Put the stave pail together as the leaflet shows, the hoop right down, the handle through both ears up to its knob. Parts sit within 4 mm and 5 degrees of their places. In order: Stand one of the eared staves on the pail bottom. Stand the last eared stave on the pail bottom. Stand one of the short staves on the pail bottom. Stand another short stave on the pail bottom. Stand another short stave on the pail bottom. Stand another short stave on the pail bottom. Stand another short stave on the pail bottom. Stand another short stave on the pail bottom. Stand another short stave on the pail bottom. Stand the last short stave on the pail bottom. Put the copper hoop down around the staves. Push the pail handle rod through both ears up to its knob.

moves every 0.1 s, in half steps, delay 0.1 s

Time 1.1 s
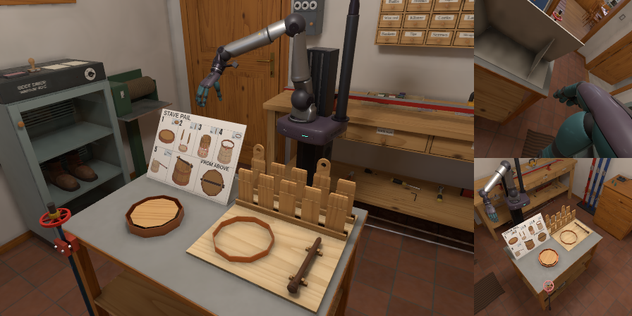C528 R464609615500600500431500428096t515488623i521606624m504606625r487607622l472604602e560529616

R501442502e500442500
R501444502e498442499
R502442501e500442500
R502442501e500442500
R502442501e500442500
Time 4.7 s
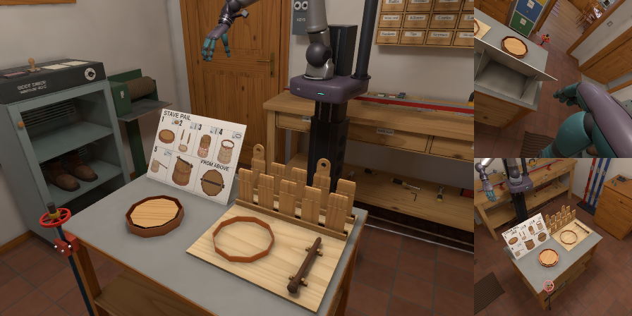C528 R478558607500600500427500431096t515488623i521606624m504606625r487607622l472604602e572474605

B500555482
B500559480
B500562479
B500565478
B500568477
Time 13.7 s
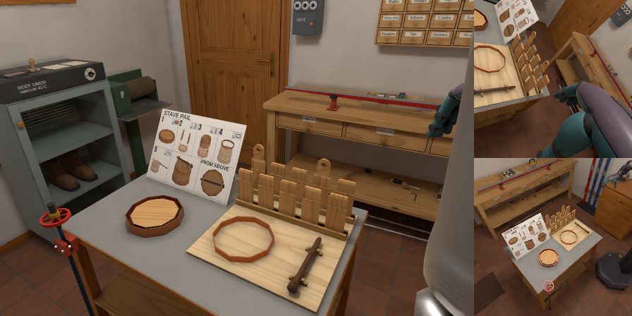C528 R589557364500600500482500598096t515488623i521606624m504606625r487607622l472604602e535474287

B500505495
B502506496
B505512492
B507519487
B510526482
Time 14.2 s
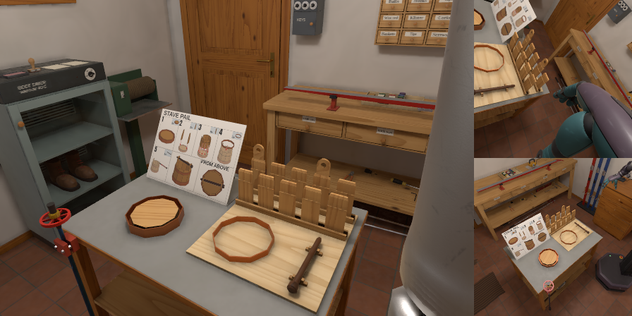C528 R588558363500600500485500599096t515488623i521606624m504606625r487607622l472604602e530474286

B512533477
B515539472
B517544469
B519548466
B520552462
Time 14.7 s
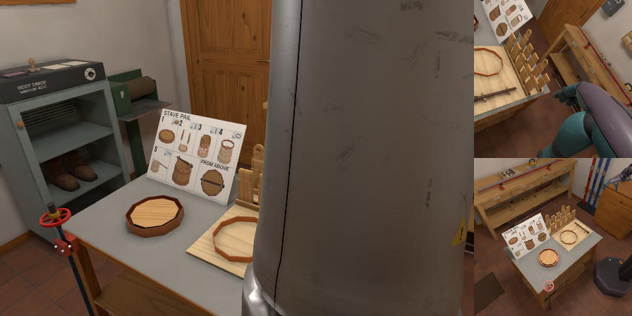C528 R577558362500600500495500600096t515488623i521606624m504606625r487607622l472604602e514474291

B522556459
B524560457
B526563455
B526565453
B527566452
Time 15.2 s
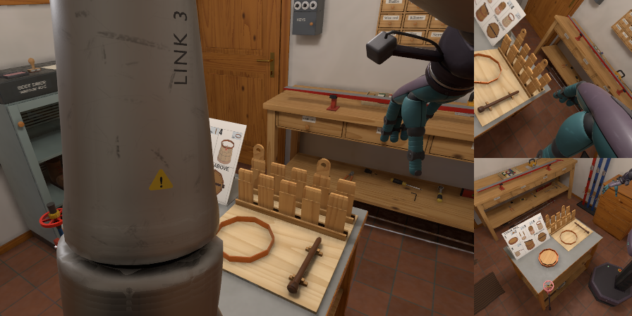C528 R561557362500600500511500599096t515488623i521606624m504606625r487607622l472604602e488474302

B527567452
B527567452
B527567452
B527566452
B526564454
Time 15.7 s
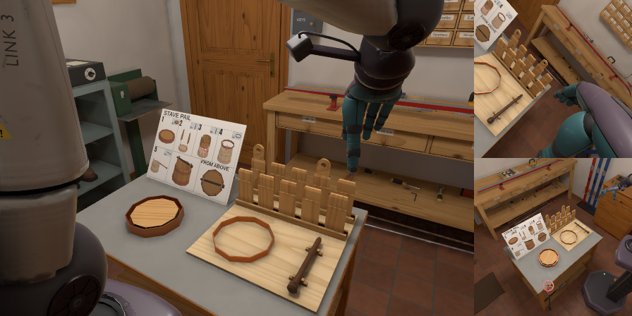C528 R542557365500600500529500596096t515488623i521606624m504606625r487607622l472604602e460474319

B525561456
B523558458
B521554461
B520550464
B518546467
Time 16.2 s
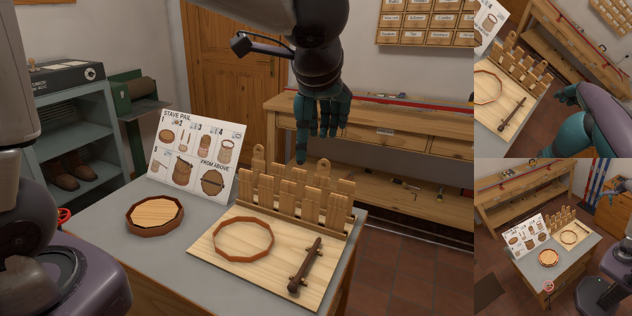C528 R527557371500600500544500590096t515488623i521606624m504606625r487607622l472604602e438474339

B516541471
B513535475
B511529479
B508523484
B506516489
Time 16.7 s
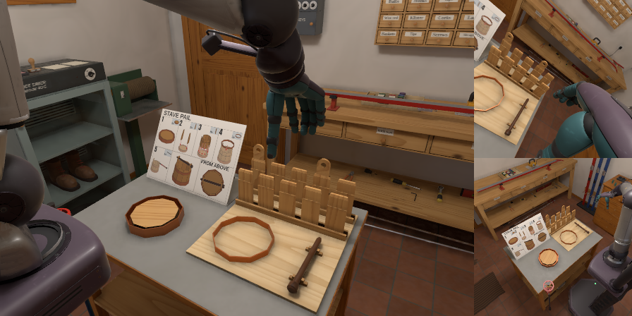C528 R518557376500600500553500585096t515488623i521606624m504606625r487607622l472604602e426474354

B503509493
hold
hold
hold
hold
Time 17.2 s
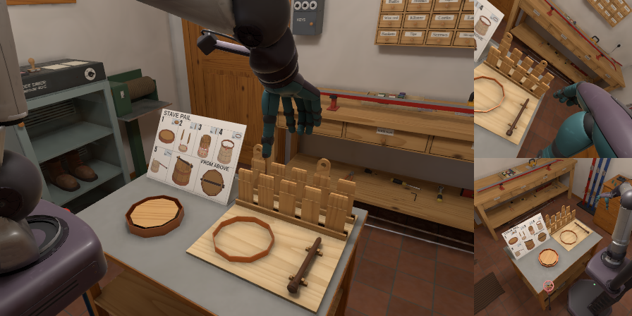C528 R517557376500600500554500584096t515488623i521606624m504606625r487607622l472604602e424474357

hold
hold
Rr500497501
Ri501500500m501500500r500476499l501488505
Ri502500500m502500500r501442481l505457504
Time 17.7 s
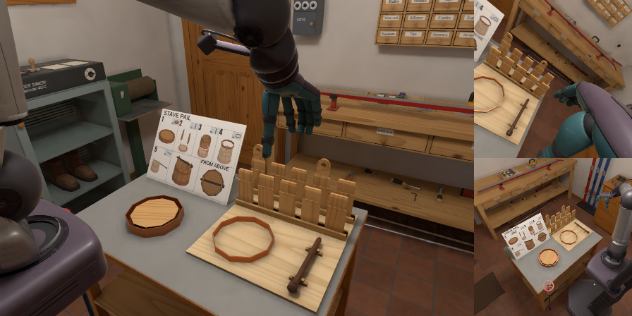C528 R517558377500600500554500584096t515488623i521606624m504606625r487604622l472604603e424474357

Ri502500500r502442455l507438480
Rr503465451l505452456
Rl502481459
Rl500499478
Rr500500495l501501493
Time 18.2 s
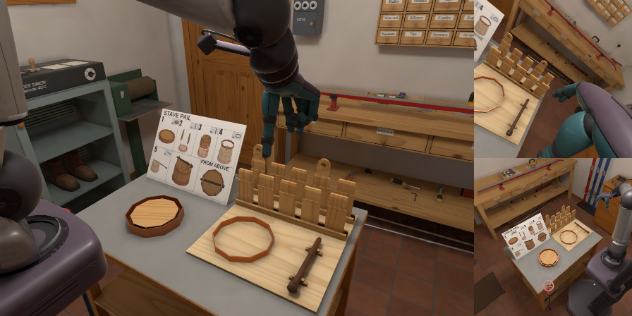C528 R517557377500600500554500584096t515488623i523606624m506606625r490539571l478538565e424474357

Rr500501496l501501496 B501500500
Rl501500498 B505501500
Rl500500499 B510501500
B508501500
hold
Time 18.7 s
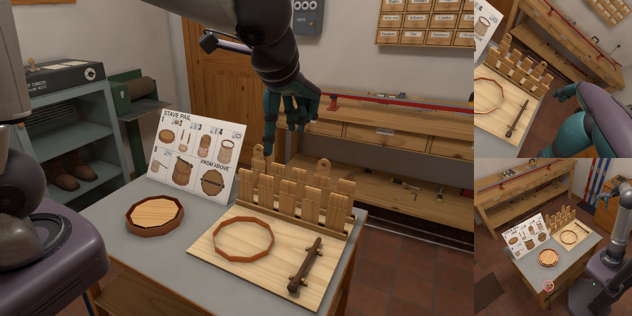C528 R518557379500600500554500584096t515488623i523606624m506606625r490540566l479539560e424474359

hold
hold
hold
hold
hold
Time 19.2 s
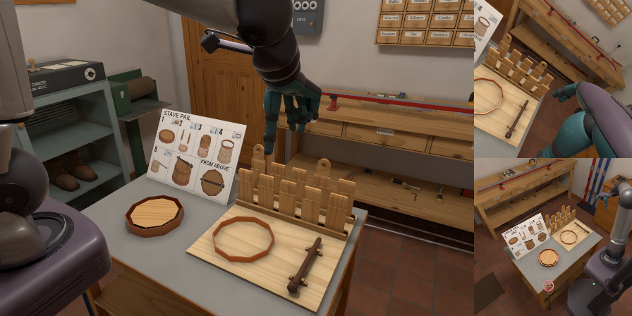C528 R518557379500600500554500584096t515488623i523606624m506606625r490540566l479539560e425474359

hold
hold
R497492524502500494500t500508501i500489501m500492500
R494486555505500485500t500512501i500485501m500488500
R490486595507500471500t500514501i501487500m500488500
R485496627510500459500t500512500i501489500m500488500
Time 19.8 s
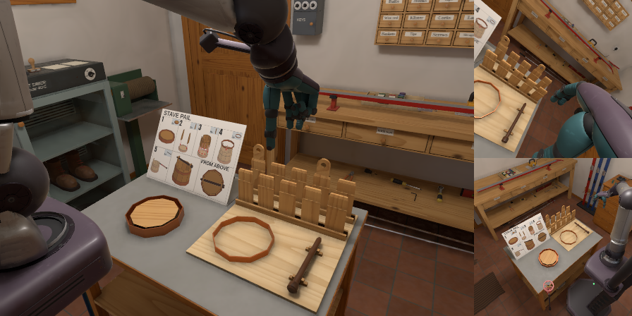C528 R519556384504600501554497584082t515498624i523592625m506597625r490540566l479539560e423474359

R482506649512500453500t500512500i500488500m500488500
R483518654513500452500t500513500i500488500m500488500
R484524635510500459500t500512500i500488500m500488500
R485526611505500468500t500510500i500488500m500488500
R489526591505500476500t500509500i500495500m501488500
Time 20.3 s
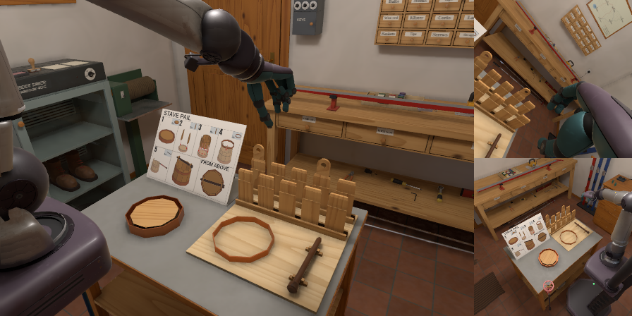C528 R518558413533594508549475583044t515517624i524574625m506577625r490540566l479539560e417473356

R489528584504500480500t500509500i500494500m501495500
R491532585503500484500t500503500i500497500m500495500e526510539
R490536589502500486500t500504500
R491540593503500489500t500504499i500497499m500496499r500500499
R492548610502500492500t500502500i500499500m500499500
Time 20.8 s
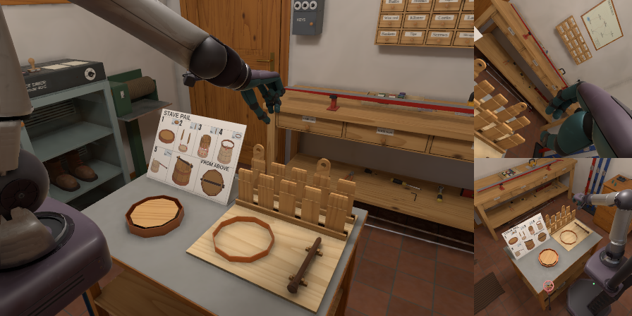C528 R516564431544589510546468583026t515526625i524567625m506567625r490540566l479539560e421474363

R491558627501500496500
R491570639499500504500i500501500
R492578644497500511500
R493586642496500522500
R495590641493500531500
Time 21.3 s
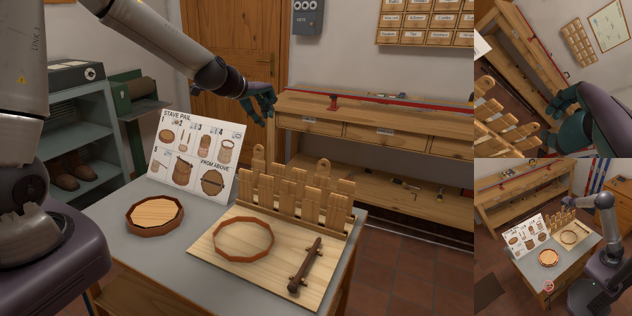C528 R515577457543590509546470583024t515527625i524566625m506566625r490540566l479539559e425483386

R497586633493500538500
R502580624492500541500e667582509
R503574620493500544500e662604511
R503576622491500550500
R505578608492500546500
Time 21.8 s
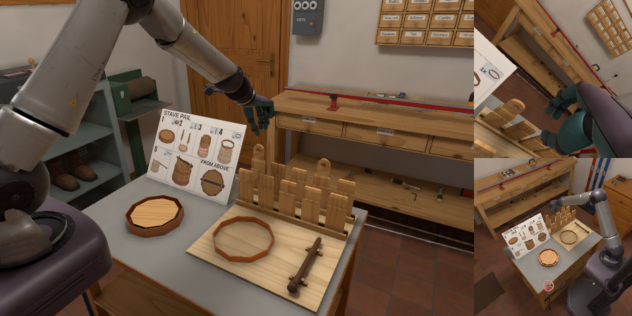C528 R514596483518598502551488585024t515527625i524566625m506566625r490540566l479539559e452497392

R504578583496500532500
R504564549499500518500
R501538525
hold
R499504502
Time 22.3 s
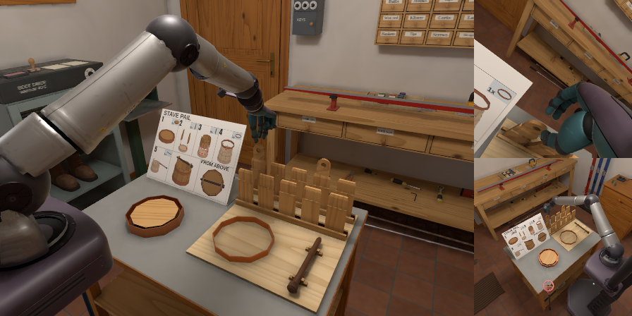C528 R514609497500600499552500585024t515527625i524566625m506566625r490540566l479539559e468519399

hold
hold
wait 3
R499496496
hold
hold
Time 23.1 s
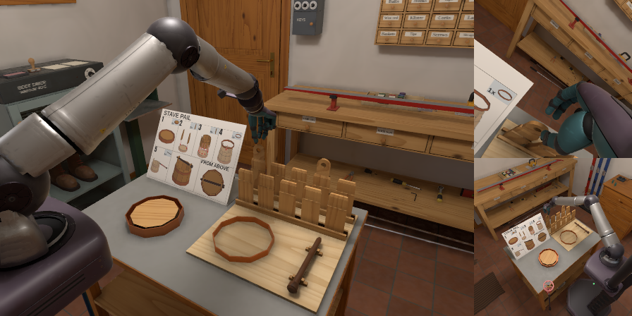C528 R514609497500600500552500585024t515527625i524566625m506566625r490540566l479539559e468520399

hold
R499498498
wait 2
R499532498t500503499m500498499
R499566498502502501500t501508499i499498500m500496499r500500498l500501498
R499590498t500505500i500496500m500495500r500500501l500501500
R500588500r500500501l500500501
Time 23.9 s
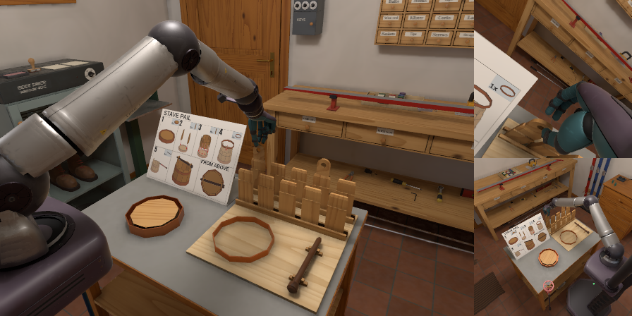C528 R514615497500600500553500585017t515532624i523565625m506564625r490540565l479539558e468521400

R498564499t499502500i500496500m500496500
R499538498t500504500i500496500m500495500
Ri500496500m500495500
Rt500504500i500496500m500495500
Rt500504500i500496500m500495500
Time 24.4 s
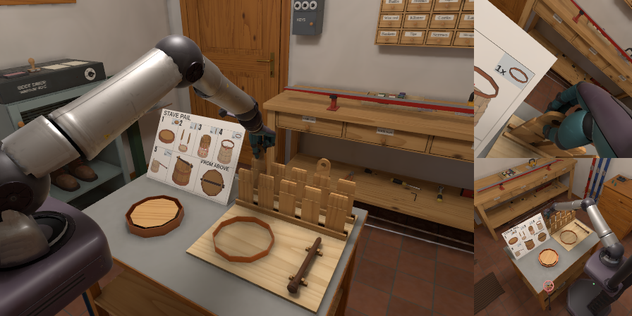C528 R514625497500600500553500585006t515536624i524559625m506557625r490540566l479539560e469527403

Rt500499500i500496500m500500499
Ri500495500m500501500
Ri500495500
Rt500506499i499500500m500498500
R501498498t501511497i499499499m500495498r500500497l500500498
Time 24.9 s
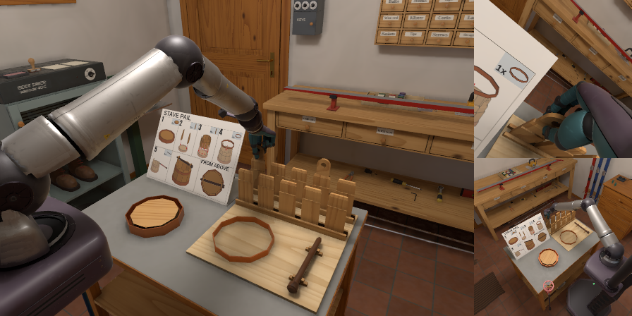C528 R514625497500600500553500585005t515534625i524553626m506556626r490540566l479539560e469528403

Rt501512497i499498498l501500497
Rt501509497i499495498m499495498r500500497
R501498496r500500497l501501497
Rr500500497
Rr500500497l500500498
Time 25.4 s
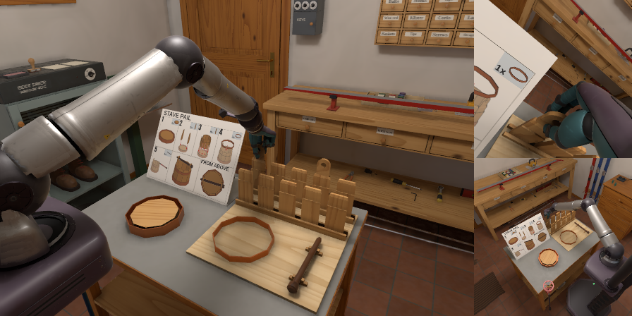C528 R514625497500600500553500585002t515537624i524555626m506555625r490540562l479540556e469528403

Rr500500497l500500498
hold
R499494498r500501498l500501498
R499470498
R499436498
R497394491r499501499l500501499
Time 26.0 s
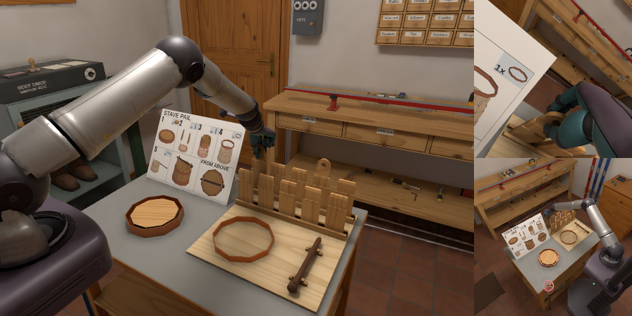C528 R514625497500600500553500585002t515537624i524555626m506555625r490541558l479541552e469527403

R491362481500504500500
R480344463500514500500
R462342445498522499500r500501499l500500499
R435362426498530499500e407368449
R406388415500536500500
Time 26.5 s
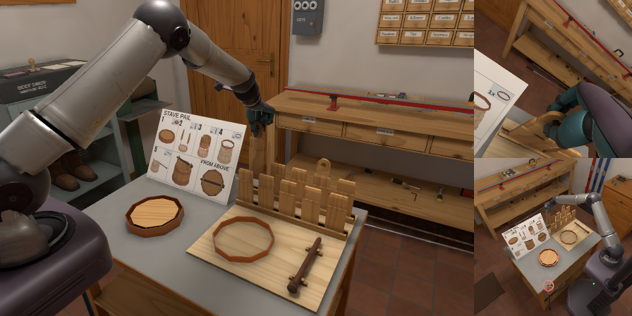C528 R512600493500600501558499582002t515537624i524555626m506555625r490542557l478542551e462510396

R375430414500542500500
R352466422500546500500
R337498436500548500500
R332520449501550498500
R331536459501552498500e361482519
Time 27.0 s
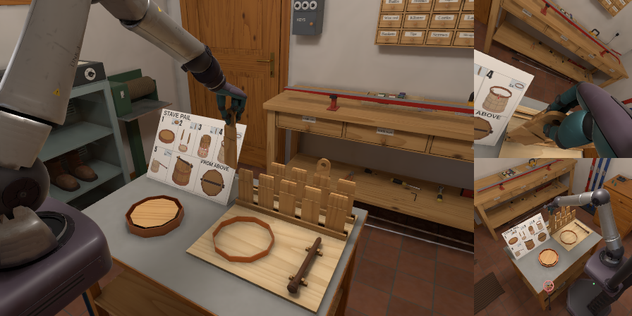C528 R488586479501600501578499563002t515537624i524555626m506555625r490542556l478541551e435488390

R330544467501554498500
R328548473501554498500
R327550477499554498500
R327552479499552498500t500508498i499495498r500501499
R327554479499550498500
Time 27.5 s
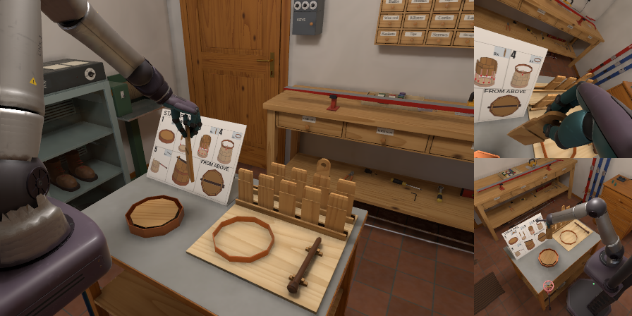C528 R454594473501600501595498532002t515537624i524555626m506555625r490542556l478541551e410486395

R327556477499546498500
R328556475499542498500
R335562471500538500500
R350566471500534500500
R385570474500526500500e444552533
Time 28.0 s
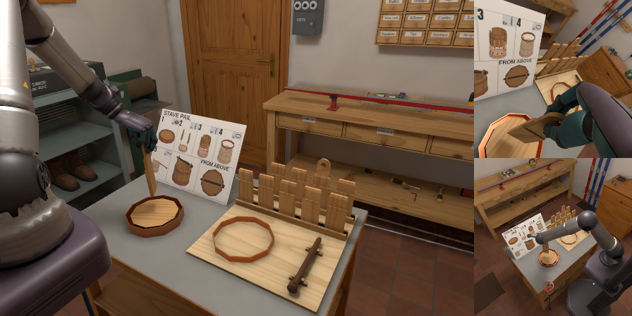C528 R420605470503600500600497501002t514537624i524554625m506555625r490543556l478541551e392494402

R420566480500518500500
R458548487
hold
hold
hold
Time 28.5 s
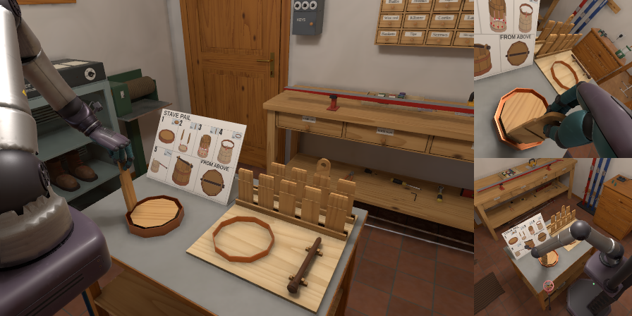C528 R404617467503600500599497488002t514537625i523554625m506555625r490543556l478541551e384502407

hold
hold
hold
hold
R503498497
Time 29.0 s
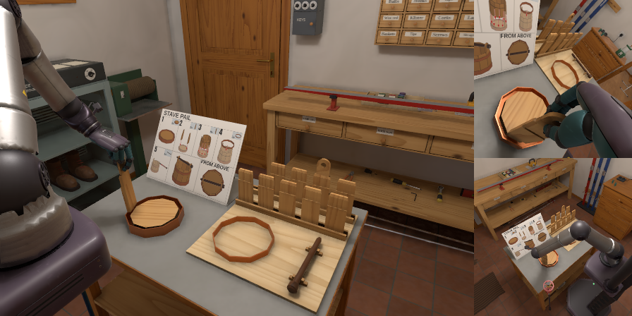C528 R404617467503600500599497488002t514537625i523554625m506555625r490543556l478541551e384502407

hold
hold
R501500498498502499500
R500504500
R500510500497504497500
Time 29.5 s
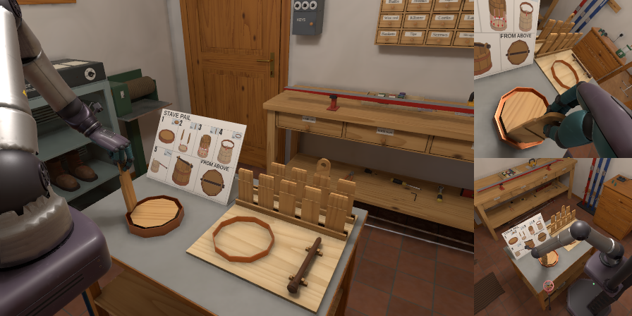C528 R404617467503600500599497488002t514537625i523554625m506555625r490543556l478541551e384502407

R500512500497502497500
R498512499
R496508499
R494504498499500502500
R494502498501500504500
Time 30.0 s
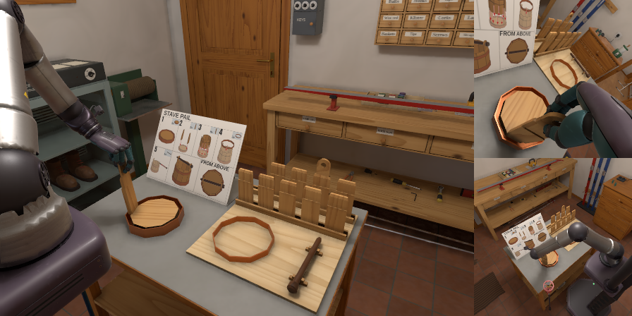C528 R404619468504600498599495487002t514537625i523554625m506555625r490543556l478541551e383505409

R494500498502500507500
R497500497502500509500
R497500497502500509500
R497504497
R499508498501500504500
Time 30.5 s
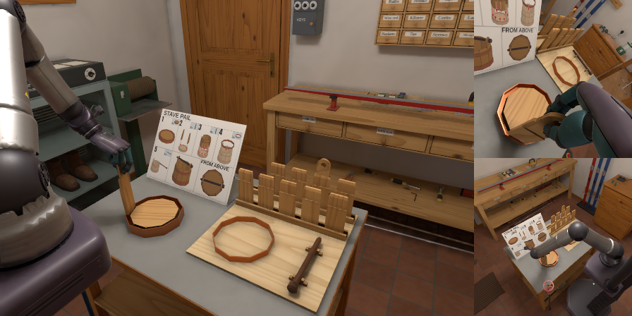C528 R402620468500600498599499487002t514537625i523554625m506555625r490543556l478541551e384504409

R501510496
R503512497
R506512495500500500500
R506512495501500498500
R505512497
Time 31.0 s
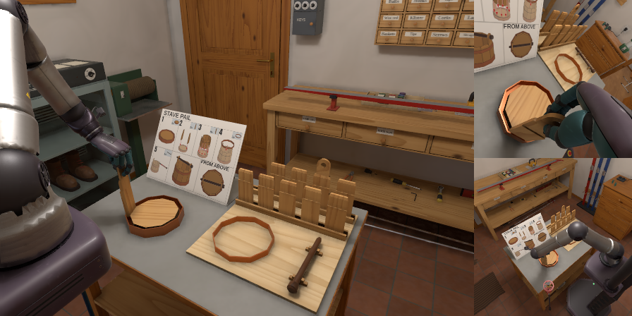C528 R402622468499600498599501487002t514537625i523554625m506555625r490543556l478541551e385505410

R505514497501500498500
R503514497
R503514497
R503512497
R503512497
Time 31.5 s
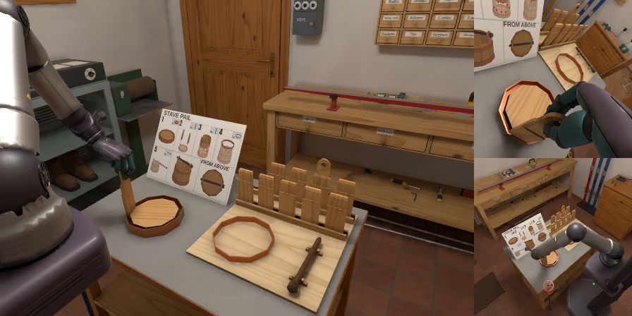C528 R403625468500600498599500487002t514537625i523554625m506555625r490543556l478541551e384507411

hold
R501504498
R501502498
hold
R501498496
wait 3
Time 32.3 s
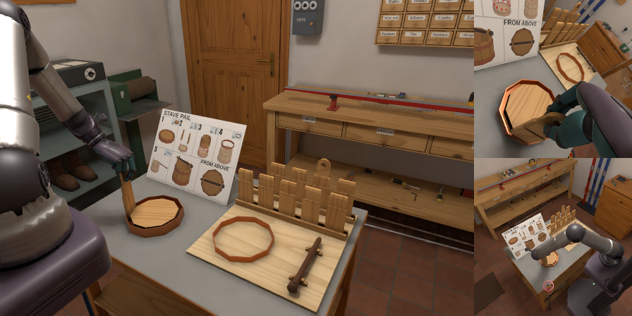C528 R403627467500600498599500487002t514537625i523554625m506555625r490543556l478541551e384508412

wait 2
Rt501505499i499497499m500497499
R501496498t500501500i500499500m500499500
R501494498t500498500i500502500m500502500
Rt500497500i500504500m500504500
Rt500493500i500508500m500509500r500499501l500499501
Ri500507500r500499502
Rt501497500i500505500r500498506l500499504
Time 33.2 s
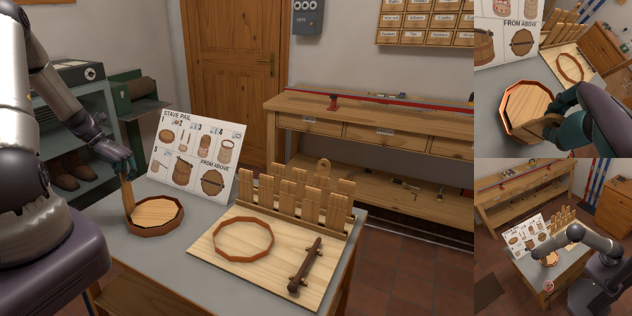C528 R403626468500600498599500487015t514531625i523560625m506561626r490542556l478541551e384508412

Rr500499504l501499504
Rl501499506
Rr500498503
R501492496t500498499i500503500m500502499r500498504l501500504
R499466496l500500502
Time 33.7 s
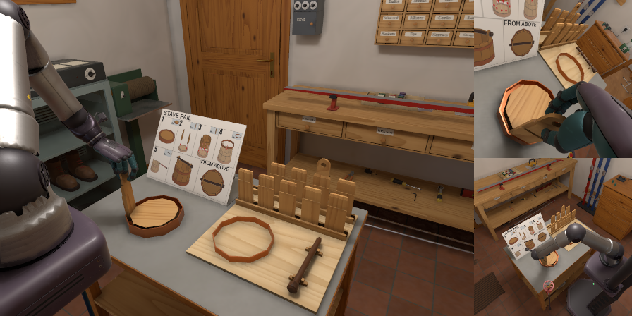C528 R403626468500600498599500487019t515529625i523564625m506564626r490540562l478539558e384508412

R501436496t500498500r500500502l500500501
R511412497r500501501
R528402498r500501501
R571410499500494500500r500501501
R615424499500488500500
